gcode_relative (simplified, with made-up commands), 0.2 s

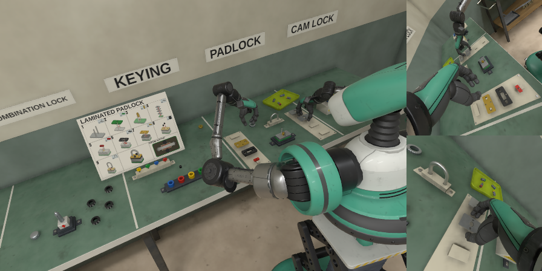R 623 -147 884, 0 -1 -100, 98 20 -1, 46, tips 15 16 124, 24 77 125, 7 78 125, -10 40 66, -22 39 59. L 512 198 1020, 1 0 -100, -20 98 -1, 19, tips 15 -30 124, 24 -64 126, 6 -64 125, -10 -40 66, -22 -39 59. Camera -357 510 1701, 78 -9 -62, -22 -97 -13

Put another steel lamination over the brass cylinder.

T1 G91 G1 X-0.1 Y0.0 Z-2.6 A0.0 B0.0 C0.0 S46.2
